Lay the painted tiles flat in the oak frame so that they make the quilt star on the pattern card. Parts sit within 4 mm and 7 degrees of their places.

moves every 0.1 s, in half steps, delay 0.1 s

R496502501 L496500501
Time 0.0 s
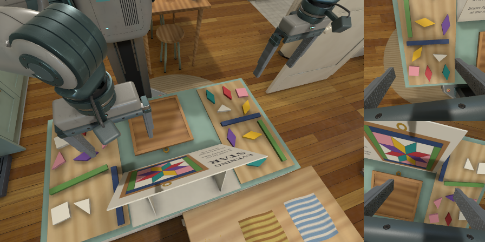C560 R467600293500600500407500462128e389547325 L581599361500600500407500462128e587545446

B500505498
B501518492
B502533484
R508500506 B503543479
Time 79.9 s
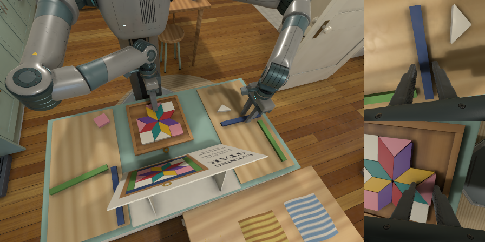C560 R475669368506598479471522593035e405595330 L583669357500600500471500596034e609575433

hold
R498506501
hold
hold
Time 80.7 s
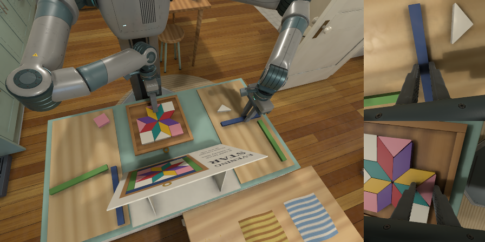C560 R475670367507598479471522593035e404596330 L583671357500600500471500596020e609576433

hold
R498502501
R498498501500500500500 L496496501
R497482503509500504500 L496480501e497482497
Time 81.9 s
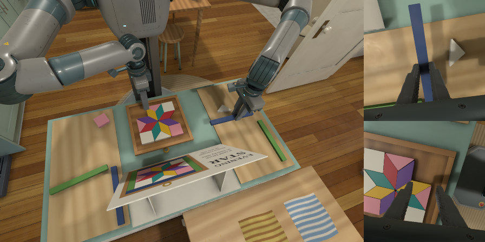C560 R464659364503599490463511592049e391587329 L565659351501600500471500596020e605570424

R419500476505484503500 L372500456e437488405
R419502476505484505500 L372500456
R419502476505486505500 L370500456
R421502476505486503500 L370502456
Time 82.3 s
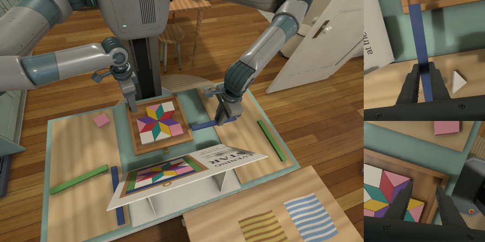C560 R451659360502600493455508589049e374585331 L544659343501600500471500596020e595568410

R421502476505484503500 L372502456500498500500e418498412
R421502476503484503500 L372502456
R421500476503484503500 L373500457
R421500476505486503500e409486539 L373500457
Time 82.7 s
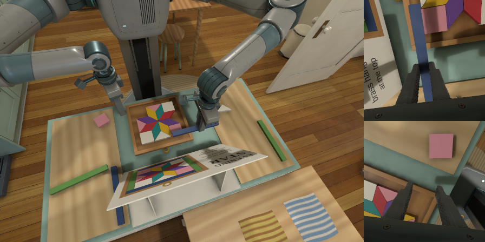C560 R440659357502600495448505585049e358585336 L526659337501600501470500595020e582568395

R421502476505486503500 L375502457
R421512476505486503500 L375510457
R423524477505486503500 L377518458e398514436
R435532480503486503500 L393524464
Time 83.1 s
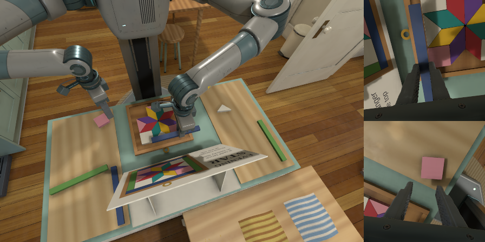C560 R426660352501600498440502580049e343584343 L503659329501600501470499595020e567569383

R449532487502490501500 L416524473
R469522492 L448518483
R487512497
hold
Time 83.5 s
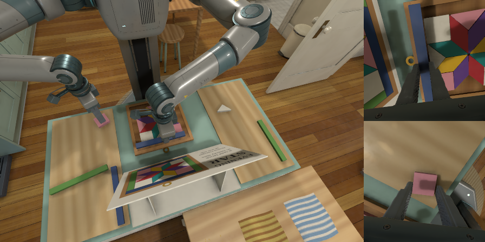C560 R418664350500600500436500577049e334586349 L490663325501600501470499595020e554572376

hold
hold
hold
hold
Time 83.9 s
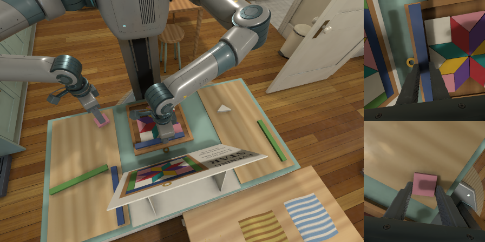C560 R417664349500600500436500577049e334586349 L489663324501600501470500595020e553572376

hold
L505502505
hold
hold
hold
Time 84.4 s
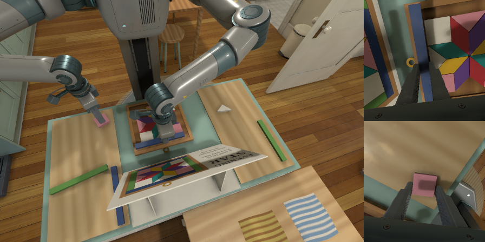C560 R417664349500600500436500577049e333586349 L490663324501600501470500595020e553572376

hold
R501510502500498500517 L501514502498498501500
R501518504 L502528501
R501526504 L503534503
R501528504 L503528503
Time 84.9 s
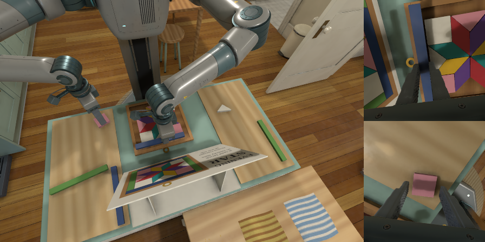C560 R417665349500600500436500576066e333587349 L490665325501600500469500595020e553573376

R501528502 L502516508
R501528502 L503506510
R501522502 L503504510
R503516503
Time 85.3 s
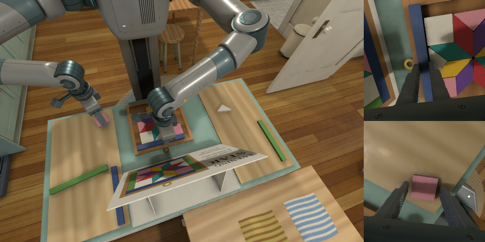C560 R417669349500600500435500576066e334589349 L490668325500600500469500595020e554576376

R502508501 L502506506
L501506504
hold
hold
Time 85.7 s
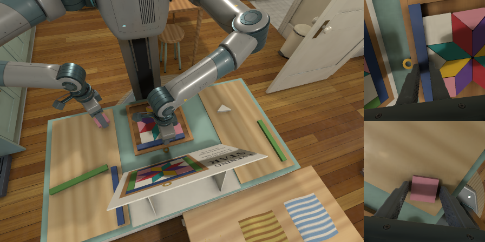C560 R417672349500600500435500576066e334590349 L490669326500600500469500595020e554576376

hold
R501500504500500500460 L501502502500500500530
R501500504500500500460
R501500504500500500460
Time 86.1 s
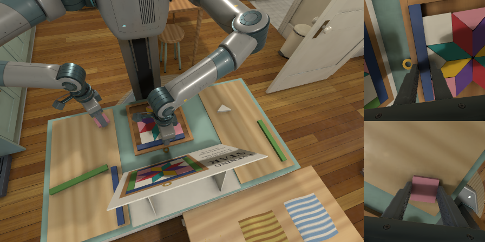C560 R417672349500600500435500576052e334590349 L490669326500600500469500595041e554576376

R501500502500500500490
R501498502498500501490 L503498503
R501480502498500501490e503480497 L503480503
R505460503 L505460505
R516442506498504501500 L524448519e525458516
